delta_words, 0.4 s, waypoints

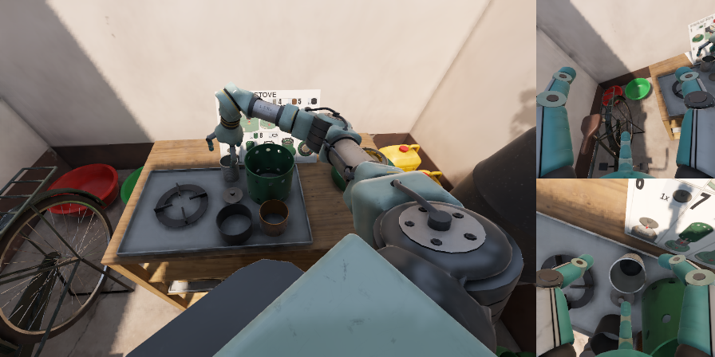R -150 527 590, -22 96 17, 97 24 -10, 101, tips 0 -58 147, 51 29 147, -50 29 146. L -521 123 81, -23 35 91, 96 -5 26, 142, tips 0 82 147, 71 -41 147, -71 -41 147. Base. Head -38 49. Camera 1516, 0 75 66, 100 0 0

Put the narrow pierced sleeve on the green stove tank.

R right 3 down 38 near 7 tipaway 0 close 13t500505500i493497500m507496500 L away 1 B500500500 E505500
